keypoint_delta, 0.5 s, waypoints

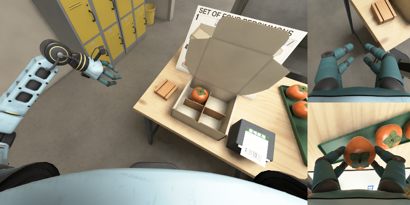R 643 426 160, 2 100 3, 52 -4 85, 60, tips 19 -35 131, 19 41 131, -19 35 131, -19 -31 131. L -175 419 385, 54 79 28, 46 0 -89, 23, tips 19 20 131, 19 -19 131, -19 -20 131, -19 20 131. Base. Camera 525, 0 86 51, 100 0 0

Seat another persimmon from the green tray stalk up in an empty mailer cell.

R308432524515503526501495502t500506499i500491499m500493499r500507498 L499500500503500496499500504t500499500i500500500m500500500r500500500 B500500500
